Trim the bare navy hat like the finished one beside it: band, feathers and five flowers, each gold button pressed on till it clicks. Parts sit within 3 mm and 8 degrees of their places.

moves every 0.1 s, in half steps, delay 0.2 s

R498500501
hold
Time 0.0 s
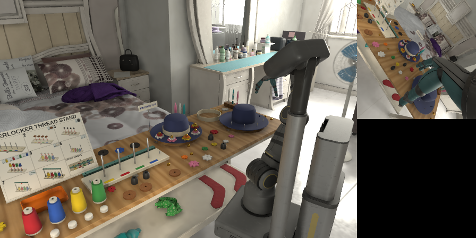C524 R606610570500600500418500557080t513490603i520589604m505590605e612612499

Ri501500500
Rm501500500
Ri502500500m502500500
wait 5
R498496499
R498488499e500488500
R498474501e500474500
R499458502e500458500
R499444502e498448506
R499430502e493446515
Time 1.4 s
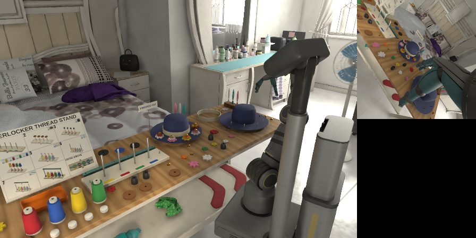C524 R606607570500600500418500557080t513490603i520589604m505590605e612609499

R498432501e494444513
R498436501e497444510
R498440501e499444504
R498440501e499442502
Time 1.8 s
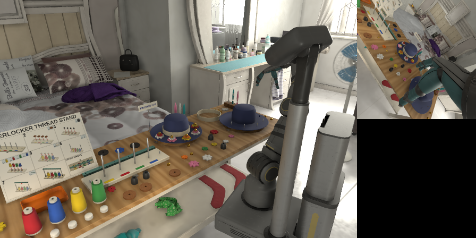C524 R606597570500600500418500557080t513490603i520589604m505590605e611600501

R498440501e499442502
R498442501e501442498
R498442501e500442500
R498442501e500442500
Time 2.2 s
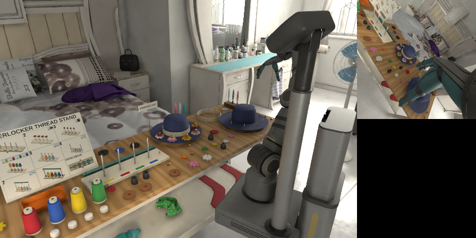C524 R606588570500600500418500557080t513490603i520589604m505590605e611592501

R499442502e500442500
R498444501e501440496
R498444501e501440496
R498442501e501442498
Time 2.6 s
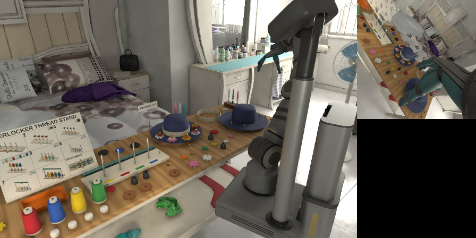C524 R606579570500600500418500557080t513490603i520589604m505590605e611583501

R498440501e499442502
R498442501e501442498
R498450501e505440489
R500464500e507448483
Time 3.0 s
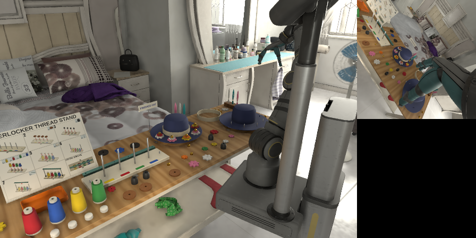C524 R606570570500600500418500557080t513490603i520589604m505590605e611574501

R498478499e506466487
hold
R498496501
hold
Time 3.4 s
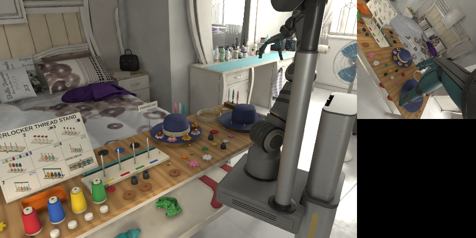C524 R606565570500600500418500557080t513490603i520589604m505590605e612567499

hold
B500498500
B501493498
B501485496
B502477493
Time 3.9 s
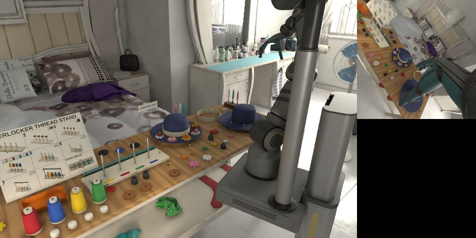C524 R606565570500600500418500557080t513490603i520589604m505590605e613567500

B502469491
B503462489
B503454488
B503448486
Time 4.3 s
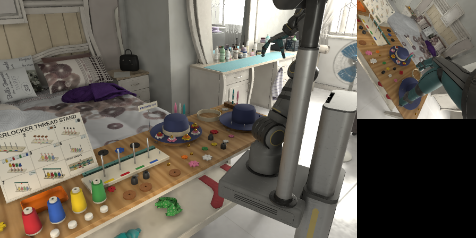C524 R615565580500600500420500559080t513490603i520589604m505590605e619567509

B503442484
B504437483
B504432482
B504428480
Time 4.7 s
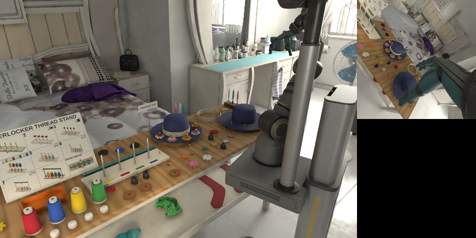C524 R631565598500600500422500563080t513490603i520589604m505590605e633567528

B504426479
B505424479
B505423479
B504422479
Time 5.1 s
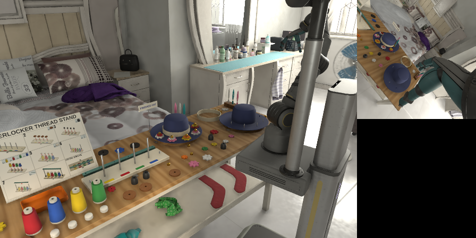C524 R652565618500600500425500567080t513490603i520589604m505590605e652567550

B504423479
B504425479
B505428480
B504432481
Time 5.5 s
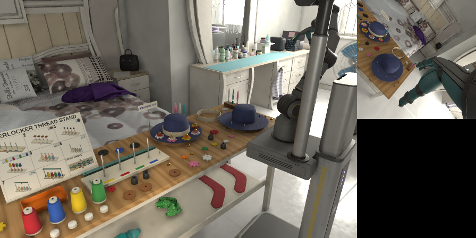C524 R677565641500600500429500571080t513490603i520589604m505590605e673567573

B504436482
B503440484
B504446485
B503452487
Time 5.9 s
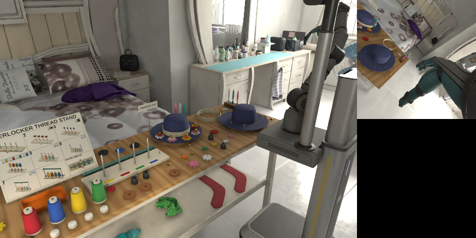C524 R701565659500600500433500574080t513490603i520589604m505590605e692567591

B503459489
B502467491
B502475493
B501483495
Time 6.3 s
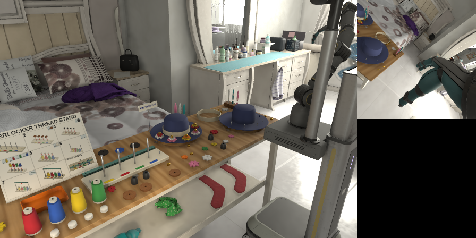C524 R717565672500600500436500577080t513490603i520589604m505590605e705567603

B501491498
hold
hold
hold
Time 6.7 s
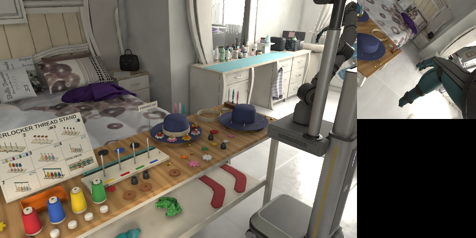C524 R723565675500600500437500578080t513490603i520589604m505590605e709567606

hold
R497502503i500499501
R481512509t500502501i500497501m500499500
R461524518t500509503i500494502m500495501
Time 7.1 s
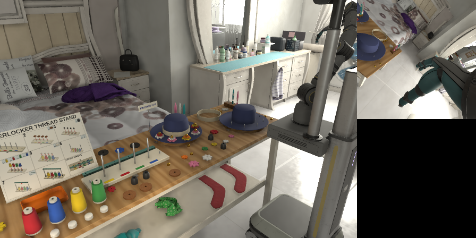C524 R722565675500600500437500577080t513490603i520589604m505590605e709567605

R433544528t500504501i500499500m500498500
R411562538t500499500i500503499
R393574545
R383582549
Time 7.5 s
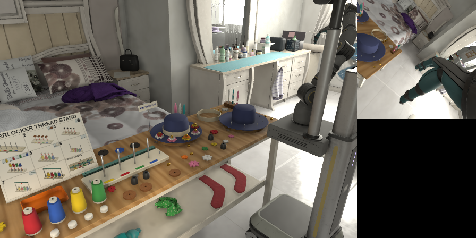C524 R716569678500600500437500577077t513495605i520584606m505587606e707565600

R379584549
R379584549
R379584549
R377584549
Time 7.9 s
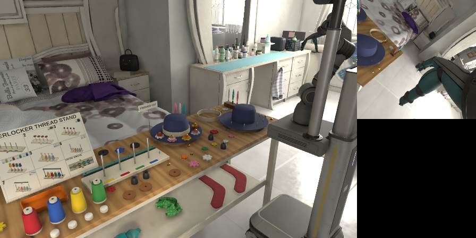C524 R699581685500600500437500578080t513491604i520586605m505587605e702562595

R377584547
R376584546
R376584544
R376584544
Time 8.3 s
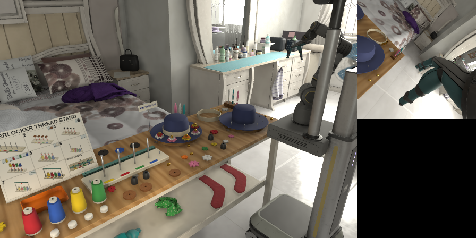C524 R680594692500600500437500578080t513491604i520586605m505587605e697560597

R375584542
R375584540
R373584539
R373582539
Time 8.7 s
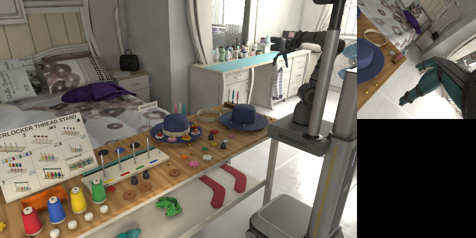C524 R662607698500600500437500578080t513491604i520586605m505587605e690558604

R374582537
R372582537
R373584535
R371584534
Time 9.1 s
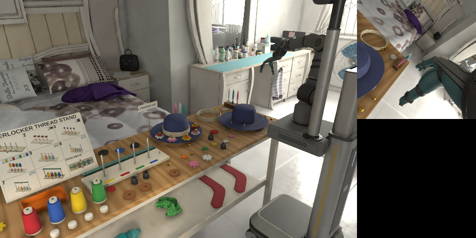C524 R643620704500600499437500578080t513491604i520586605m505587605e686560614

R369584532
R370586530
R369586527e441550587
R369586526e440560589
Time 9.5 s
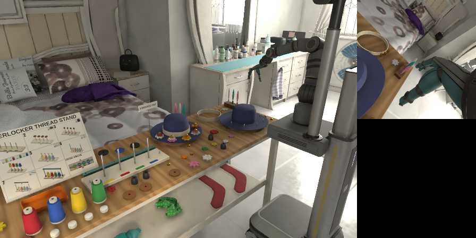C524 R621635709500600499437500578080t513491604i520586605m505587605e681565628

R369586526e441572587
R369584526e435582583
R370586524e430594579
R370586524e426604572
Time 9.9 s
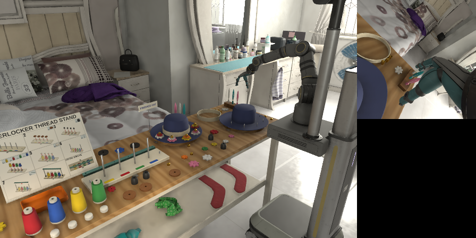C524 R604646712500600499437500577080t513491604i520586605m505587605e672575641

R370586522e420616564
R374588523502500501500e416628552
R389594521e416628537
R411598517
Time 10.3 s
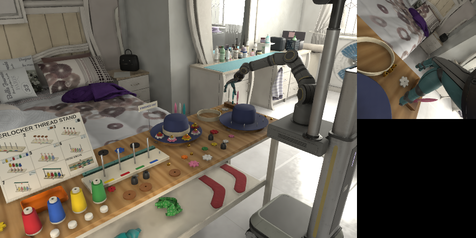C524 R584659716500600499436500577080t513491604i520586605m505587605e660591652

R440592511
R467576507
R484550504
hold
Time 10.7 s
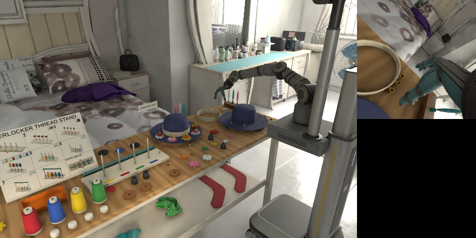C524 R570673718500600499436500577080t513491604i520586605m505587605e650607655

hold
hold
hold
hold
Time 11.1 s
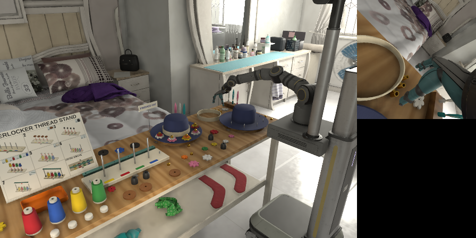C524 R569678718500600500437500577080t513491604i520586605m505587605e648609654

R502512499
R503528497
R502546494
R502558494
R501560496
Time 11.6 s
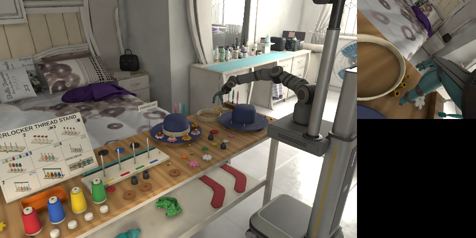C524 R569681718500600500437500577080t513491604i520586605m505587605e648610655

R502558499
R500548500
R500536500
R500522500
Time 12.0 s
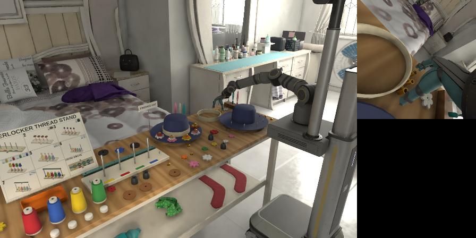C524 R569689717500600500437500577080t513491604i520586605m505587605e647615655

hold
hold
hold
hold
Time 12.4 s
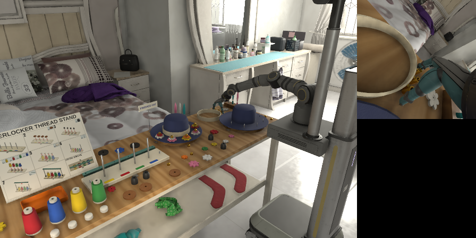C524 R569693717500600500437500577080t513491604i520586605m505587605e646617655

Rt500508501i500496500m500495500
Rt500513501i500490500m500489500
Rt500513500i500490500m500488500
Rt500510500m500488500
Rt500501500i500506499m500499500
